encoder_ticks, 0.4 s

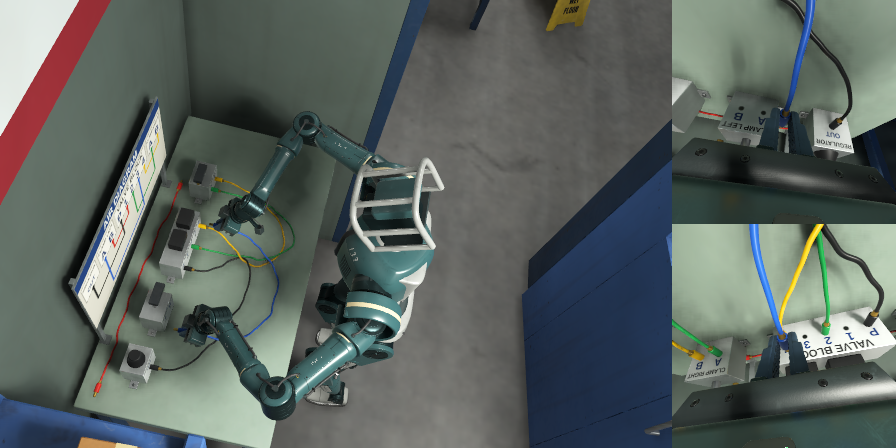R joints 91 28 -107 100 -124 67 -96, 543 -94 90, 50 -1 -86, 1 100 0, 13. L joints 96 56 -113 105 61 -53 61, 546 276 90, 50 -1 -87, 1 100 0, 13. Torso joints 462. Base. Camera 268 835 1910, -5 -49 -87, -97 -18 15
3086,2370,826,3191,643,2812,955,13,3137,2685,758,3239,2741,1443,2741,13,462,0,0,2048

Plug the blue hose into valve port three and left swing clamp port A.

3034,2293,816,3085,617,2777,956,0,3073,2603,761,3169,2697,1471,2792,0,468,0,0,2048
